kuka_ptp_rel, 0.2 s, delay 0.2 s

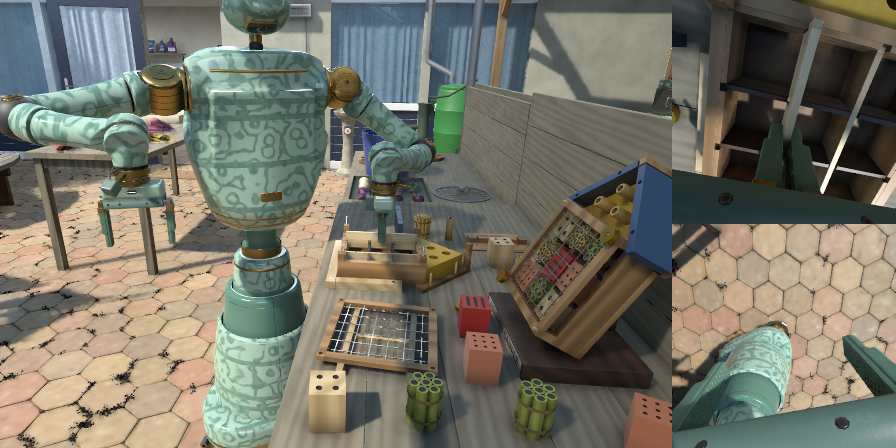R joints 62 75 -68 128 111 -105 97, 346 -330 164, 0 0 -100, -20 -98 0, 110. L joints 24 52 -42 129 95 -124 -19, 321 251 75, 0 0 -100, 88 -47 0, 5. Torso joints 382. Base. Camera 1301 -296 514, -87 37 -34, 39 92 1

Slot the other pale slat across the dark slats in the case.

L: PTP_REL {A1 -0.69, A2 -0.34, A3 -0.01, A4 -0.48, A5 -1.22, A6 0.68, A7 -0.77}
L: GRIP(0.0)
